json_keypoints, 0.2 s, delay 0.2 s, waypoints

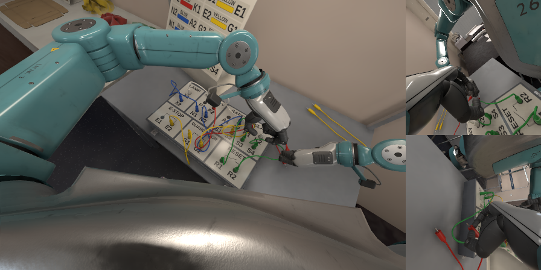R 316 -259 899, 47 16 -87, -32 95 0, 2, tips 18 34 106, 18 57 108, 6 44 65. L 302 -125 1019, -10 -10 -99, 45 88 -13, 12, tips 18 -28 106, 18 -65 108, 7 -44 75. Base. Camera 125 9 1354, 44 6 -90, 14 -99 0
{"right": {"points": [260.0, -278.5, 1003.2, 319.7, -269.6, 898.9, 312.7, -248.9, 899.0], "thumb": [17.7, 34.0, 106.1], "index": [18.4, 57.4, 107.7], "middle": [6.3, 44.3, 65.5]}, "left": {"points": [313.7, -113.2, 1137.3, 309.0, -111.3, 1016.4, 294.9, -139.3, 1020.7], "thumb": [17.6, -27.9, 106.3], "index": [17.9, -65.5, 108.2], "middle": [6.5, -43.8, 74.6]}, "base": [0.0, 0.0, 0.000]}

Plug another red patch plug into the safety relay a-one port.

{"right": {"points": [253.7, -269.7, 1010.9, 325.2, -249.4, 916.2, 317.3, -230.8, 916.3], "thumb": [17.9, 36.9, 104.9], "index": [19.0, 54.7, 106.2], "middle": [6.3, 44.4, 65.7]}, "left": {"points": [323.7, -116.5, 1146.1, 318.3, -117.1, 1025.1, 305.4, -145.6, 1030.0], "thumb": [17.9, -27.2, 106.7], "index": [17.9, -65.4, 108.2], "middle": [6.5, -44.1, 74.5]}, "base": [0.4, 0.6, 0.000]}
